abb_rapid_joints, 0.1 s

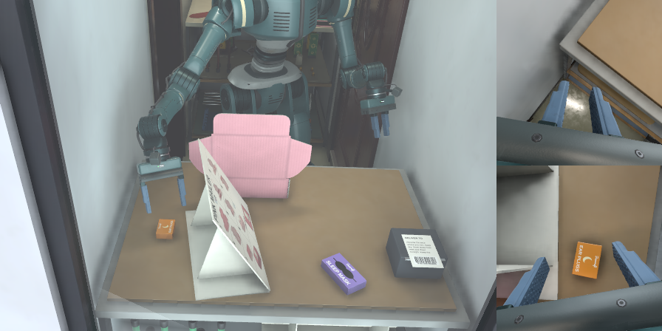R joints 37 46 12 46 41 -71 -31, 531 -656 908, 50 -7 -87, -14 -99 -1, 83. L joints 16 10 -23 111 6 -94 21, 490 139 900, 49 -5 -87, -8 -100 1, 28. Torso joints 455. Base. Camera 1532 -1010 1769, -70 42 -57, 49 87 4
T_ROB_R: MoveAbsJ [36.7,45.5,12.3,46.1,41.0,-70.8,-30.8], vmax, fine, tool0;
T_ROB_R: g_MoveTo 83.0;
T_ROB_L: MoveAbsJ [15.9,9.6,-22.8,111.5,5.7,-93.9,21.2], vmax, fine, tool0;
T_ROB_L: g_MoveTo 28.0;
Set_torso [454.8];
Set_base [0.0,0.0,0.0];

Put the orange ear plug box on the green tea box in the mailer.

T_ROB_R: MoveAbsJ [36.8,45.3,12.0,46.3,40.6,-70.5,-30.5], vmax, fine, tool0;
T_ROB_L: MoveAbsJ [15.9,9.6,-22.7,111.4,5.8,-93.8,21.1], vmax, fine, tool0;
Set_base [0.0,-0.1,0.0];
